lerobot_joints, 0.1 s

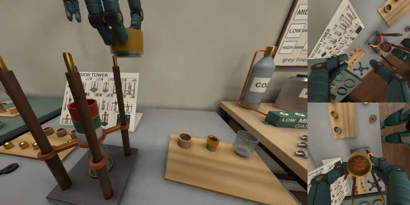R joints 117 25 -73 83 -71 95 92, 394 82 1108, 0 -2 -100, -99 14 0, 48, tips 0 -33 145, 12 33 146, -12 32 147. L joints 117 59 -83 57 -72 108 -119, 549 296 1201, 0 1 -100, -81 -59 -1, 51, tips 0 35 146, 12 -34 147, -12 -33 147. Torso joints 481. Base. Head 7 23. Camera 200 11 1072, 91 11 -39, 12 -99 0
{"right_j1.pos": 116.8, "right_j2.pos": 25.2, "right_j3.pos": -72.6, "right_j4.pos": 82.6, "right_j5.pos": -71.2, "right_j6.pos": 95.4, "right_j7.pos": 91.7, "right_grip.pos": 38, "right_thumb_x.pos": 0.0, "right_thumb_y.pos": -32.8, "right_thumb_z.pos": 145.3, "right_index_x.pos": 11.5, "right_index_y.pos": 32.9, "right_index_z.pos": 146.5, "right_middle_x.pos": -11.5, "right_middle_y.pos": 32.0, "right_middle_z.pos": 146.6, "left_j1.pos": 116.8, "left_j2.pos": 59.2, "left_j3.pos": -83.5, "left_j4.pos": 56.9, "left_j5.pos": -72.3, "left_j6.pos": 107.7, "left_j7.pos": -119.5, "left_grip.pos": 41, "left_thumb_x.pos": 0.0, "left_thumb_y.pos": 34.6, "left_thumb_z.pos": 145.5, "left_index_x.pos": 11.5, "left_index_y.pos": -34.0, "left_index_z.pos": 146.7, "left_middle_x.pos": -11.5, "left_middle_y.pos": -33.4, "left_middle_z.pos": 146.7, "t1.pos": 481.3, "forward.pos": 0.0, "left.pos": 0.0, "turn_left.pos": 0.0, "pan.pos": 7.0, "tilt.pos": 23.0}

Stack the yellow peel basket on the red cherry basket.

{"right_j1.pos": 120.7, "right_j2.pos": 15.8, "right_j3.pos": -72.1, "right_j4.pos": 69.8, "right_j5.pos": -70.9, "right_j6.pos": 97.1, "right_j7.pos": 86.9, "right_grip.pos": 26, "right_thumb_x.pos": 0.0, "right_thumb_y.pos": -21.7, "right_thumb_z.pos": 142.7, "right_index_x.pos": 11.5, "right_index_y.pos": 23.0, "right_index_z.pos": 144.6, "right_middle_x.pos": -11.5, "right_middle_y.pos": 23.1, "right_middle_z.pos": 144.8, "left_j1.pos": 116.8, "left_j2.pos": 59.2, "left_j3.pos": -83.5, "left_j4.pos": 56.9, "left_j5.pos": -72.3, "left_j6.pos": 107.6, "left_j7.pos": -119.5, "left_grip.pos": 41, "left_thumb_x.pos": 0.0, "left_thumb_y.pos": 34.7, "left_thumb_z.pos": 145.6, "left_index_x.pos": 11.5, "left_index_y.pos": -33.4, "left_index_z.pos": 146.7, "left_middle_x.pos": -11.5, "left_middle_y.pos": -33.6, "left_middle_z.pos": 146.7, "t1.pos": 481.3, "forward.pos": -0.1, "left.pos": -0.1, "turn_left.pos": 0.0, "pan.pos": 7.0, "tilt.pos": 23.0}
